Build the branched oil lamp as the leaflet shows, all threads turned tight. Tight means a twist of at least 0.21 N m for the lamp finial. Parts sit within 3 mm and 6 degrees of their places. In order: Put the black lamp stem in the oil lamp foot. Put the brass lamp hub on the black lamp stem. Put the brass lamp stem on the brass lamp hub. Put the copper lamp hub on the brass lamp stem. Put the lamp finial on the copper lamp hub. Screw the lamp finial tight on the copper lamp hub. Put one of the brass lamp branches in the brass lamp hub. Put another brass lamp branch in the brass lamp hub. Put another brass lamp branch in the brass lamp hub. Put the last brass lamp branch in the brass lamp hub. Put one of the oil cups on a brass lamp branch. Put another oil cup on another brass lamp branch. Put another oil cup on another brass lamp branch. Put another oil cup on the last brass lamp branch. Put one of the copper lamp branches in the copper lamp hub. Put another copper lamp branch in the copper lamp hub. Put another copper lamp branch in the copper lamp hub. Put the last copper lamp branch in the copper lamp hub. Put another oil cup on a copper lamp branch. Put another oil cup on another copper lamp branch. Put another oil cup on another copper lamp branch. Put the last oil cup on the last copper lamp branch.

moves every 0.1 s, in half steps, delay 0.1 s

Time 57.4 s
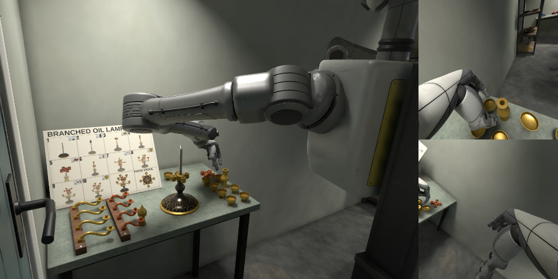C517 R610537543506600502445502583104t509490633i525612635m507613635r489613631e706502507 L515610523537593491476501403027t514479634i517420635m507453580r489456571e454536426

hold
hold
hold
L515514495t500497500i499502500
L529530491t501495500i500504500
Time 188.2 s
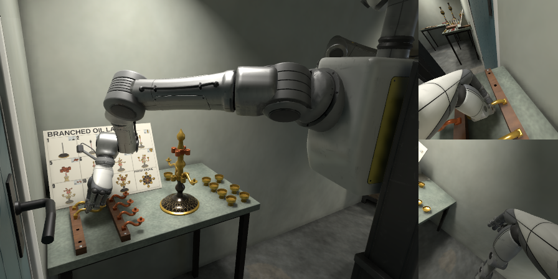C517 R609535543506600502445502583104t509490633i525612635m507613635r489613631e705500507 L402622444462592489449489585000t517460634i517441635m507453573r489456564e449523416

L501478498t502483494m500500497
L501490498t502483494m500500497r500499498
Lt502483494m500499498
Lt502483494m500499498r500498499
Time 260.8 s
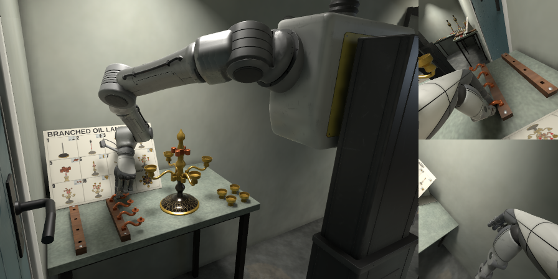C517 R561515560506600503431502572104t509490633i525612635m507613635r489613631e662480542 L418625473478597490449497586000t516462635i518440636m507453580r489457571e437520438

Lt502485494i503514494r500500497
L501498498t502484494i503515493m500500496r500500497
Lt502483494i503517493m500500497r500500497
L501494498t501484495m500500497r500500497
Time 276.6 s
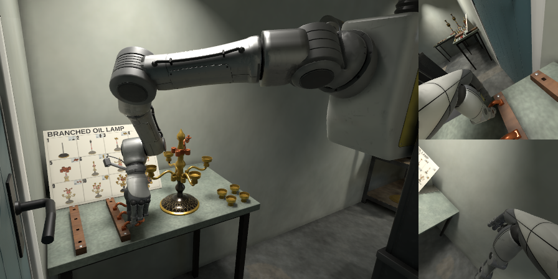C517 R599515548506600503433502575104t509490633i525612635m507613635r489613631e698480526 L443624431486599497448496586004t516464634i517436635m506453579r489457570e458510401

Lt500499501i499499501
Lt500497501
L503498500i500504500
Lt501496500i501503500
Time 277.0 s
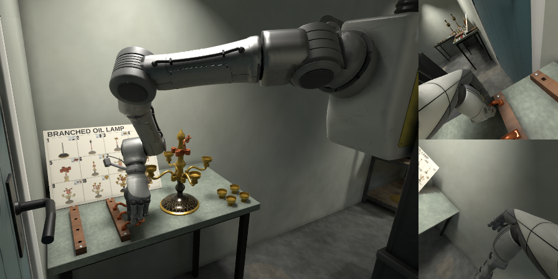C517 R599515548506600503433502575104t509490633i525612635m507613635r489613631e698480526 L443624431486599497449496586001t516462634i517436635m506453580r489457571e458510401

Lt501495500i500504501
L501498498t500499500i500504501
Lt500497499i500503499
Lt501491497i502508496m500500497r500500498
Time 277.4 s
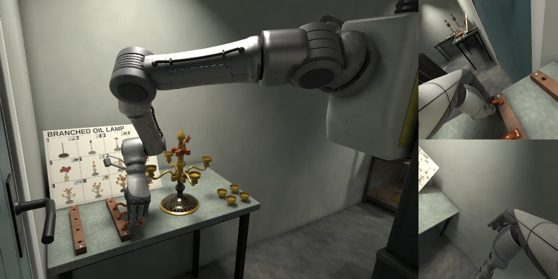C517 R599515548506600503433502575104t509490633i525612635m507613635r489613631e698480526 L443624431486599497449496586000t517460635i517438637m506453580r489457571e458510401

Lt502484494i503513493r500500497
Lt502484494i503514494m500500496r500500497
L501494498t501484494i502515494m500500497r500500497
L501490498t501485495m500500497r500500497
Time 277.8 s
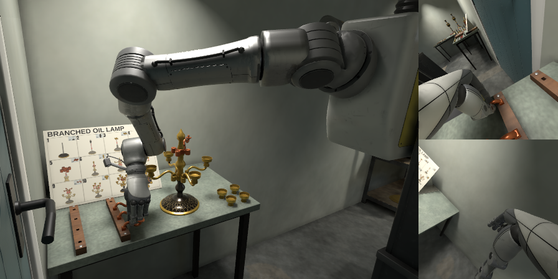C517 R598515548506600503433502575104t509490633i525612635m507613635r489613631e698480526 L443625431486599497449496586000t517458634i518439635m506453578r489456569e458510401

L501482498t501486495m500500497r500500497
L503476500t501485495m500500497r500499497
L503472500t501485495m500500497r500499497
L501470498t501485495m500500497r500499497
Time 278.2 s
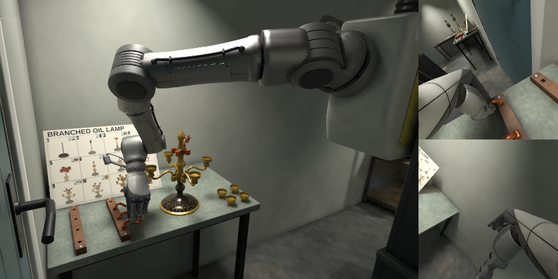C517 R598515548506600503433502575104t509490633i525612635m507613635r489613631e698480526 L443622431486599497449496586000t517459634i517439635m507453574r489456565e458508400

Lt501485495m500500497r500499497
L501490498t501485495m500500497
Lt501485495m500500497r500499498
Lt501485495m500499497r500499499
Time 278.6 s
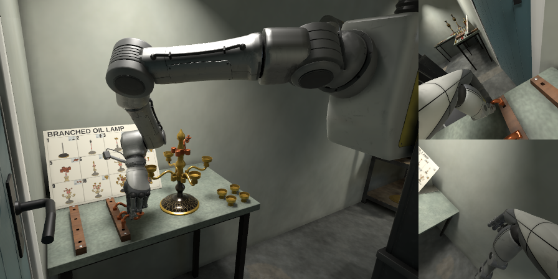C517 R599515548506600503433502575104t509490633i525612635m507613635r489613631e698480526 L443618431486599497449496586000t517459634i517439635m507452570r489455561e458506399

L504494498t501485495
L504478498501496498500t501485495
L507454501501488498500t501485495e497472495
L516426509503468500500t501485495e495454490
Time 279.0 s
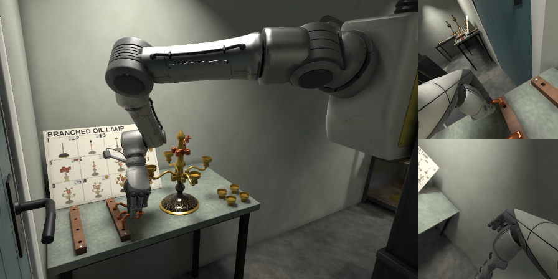C517 R598515548506600503433502575104t509490633i525612635m507613635r489613631e698480526 L443617431487599497448496585000t517459634i517439635m507451568r489454560e457505398

L528404519504446501500t501485494
L538390533509424502500t501485494
L544384549512410505500t501485494
L544390562510402506500t501485495
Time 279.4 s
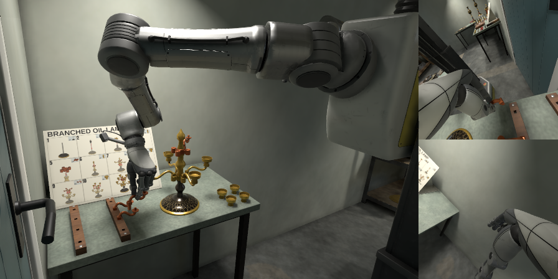C517 R598515548506600503433502575104t509490633i525612635m507613635r489613631e698480526 L449597436486599496418491556000t517458634i517439635m507451568r489454560e457490389

L540400572509398508500t501485495e505448470
L531410586506396505500t501485495e506454484
L525420596506396500500t501485495e504466498
L515430601505396494500t501485495
